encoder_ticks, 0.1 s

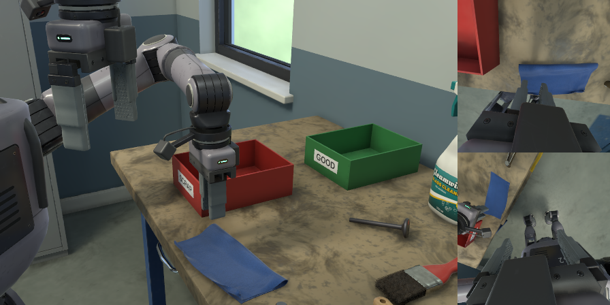R joints 151 -9 -112 61 -24 99 -118, 337 57 305, 0 0 -100, 0 -100 0, 94. L joints 125 58 -115 115 108 -88 95, 390 279 79, 1 0 -100, 68 -73 1, 26. Torso joints 317. Camera 644 -379 485, -30 87 -39, 95 32 0
3764,1951,777,2737,1773,3179,708,94,3475,2710,741,3352,3279,1051,3133,26,317

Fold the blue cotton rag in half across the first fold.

3764,1950,777,2736,1773,3179,708,94,3499,2729,712,3365,3276,1049,3195,26,317
